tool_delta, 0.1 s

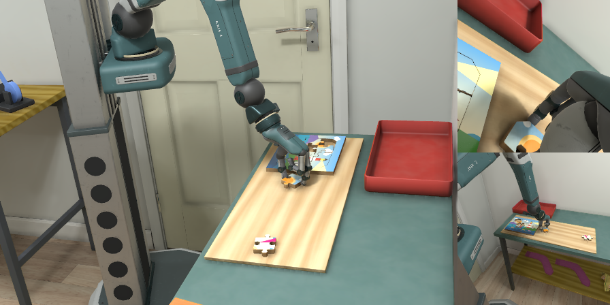R 95 673 1279, -2 100 -4, 76 -2 -65, 26, tips 15 17 124, 15 72 126, 7 43 70. Camera 699, -4 42 91, 99 10 0

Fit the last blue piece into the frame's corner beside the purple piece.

R500500500500500500504t500498500i500502500m500500500
